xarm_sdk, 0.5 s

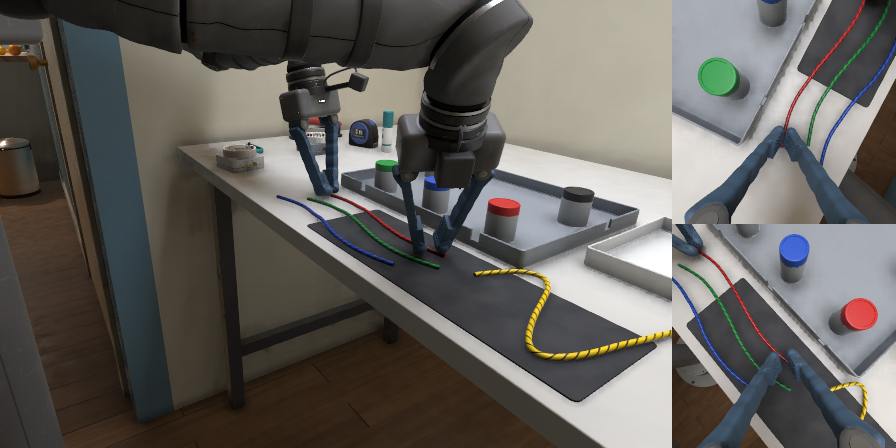R 676 59 823, -3 38 -93, 98 20 4, 10. L 502 254 814, 23 -12 -97, -46 -89 0, 1. Camera 657 -457 1042, -17 91 -38, 98 20 2
right.set_servo_cartesian([676.2, 59.0, 822.6, 177.2, -22.1, 102.6])
right.set_gripper_position(68)
left.set_servo_cartesian([502.5, 253.8, 814.4, 180.0, -14.7, -27.1])
left.set_gripper_position(8)

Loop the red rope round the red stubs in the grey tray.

right.set_servo_cartesian([674.3, 57.8, 833.0, 178.0, -21.7, 102.7])
right.set_gripper_position(116)
left.set_servo_cartesian([502.5, 253.8, 818.4, 180.0, -14.7, -27.0])
left.set_gripper_position(0)
